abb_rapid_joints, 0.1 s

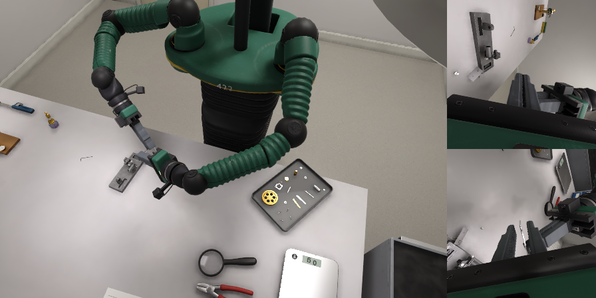R joints 96 107 81 126 100 -53 -130, 442 -194 171, 35 66 -66, 32 58 75, 22. L joints 18 113 92 67 138 -57 2, 489 -199 170, -29 -89 -36, -17 -32 93, 2. Torso joints 685. Base. Camera 893 231 985, -53 -18 -83, -33 95 0
T_ROB_R: MoveAbsJ [95.8,106.5,81.4,126.0,100.4,-52.5,-130.0], vmax, fine, tool0;
T_ROB_R: g_MoveTo 22.4;
T_ROB_L: MoveAbsJ [17.5,112.7,91.9,67.4,137.6,-57.1,1.7], vmax, fine, tool0;
T_ROB_L: g_MoveTo 1.8;
Set_torso [685.4];
Set_base [0.0,0.0,0.0];

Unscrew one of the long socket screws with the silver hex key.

T_ROB_R: MoveAbsJ [95.6,106.5,81.2,126.2,99.9,-52.2,-129.5], vmax, fine, tool0;
T_ROB_L: MoveAbsJ [17.6,112.7,91.9,67.4,137.6,-57.0,1.7], vmax, fine, tool0;
T_ROB_L: g_MoveTo 0.0;
Set_base [0.0,-0.1,0.0];
